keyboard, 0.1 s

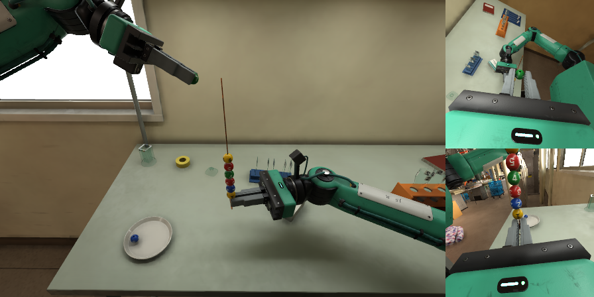R 29 371 329, -99 4 -17, -17 -4 99, 4. L -59 103 365, 86 49 -15, -3 -25 -97, 19. Base. Head 1 35. Camera 500, 0 57 82, 100 0 0

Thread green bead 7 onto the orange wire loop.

R> x4 L> d12 r5 w1 i1 e2 l3 x4
